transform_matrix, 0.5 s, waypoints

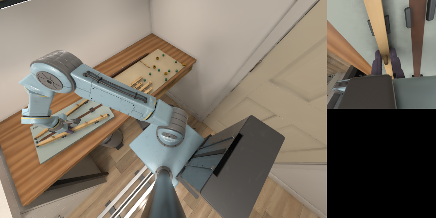R 485 397 913, -10 4 -99, 94 -31 -10, 17. Base. Camera -18 140 1546, 30 -32 -90, -72 -69 0
matrix: 0.315 0.944 -0.096 0.485 0.949 -0.313 0.038 0.397 0.006 -0.103 -0.995 0.913; gripper: 0.017
base: 0.000 0.000 0.000

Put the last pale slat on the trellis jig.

matrix: 0.315 0.949 0.007 0.484 0.949 -0.315 0.004 0.398 0.006 0.005 -1.000 0.907; gripper: 0.000
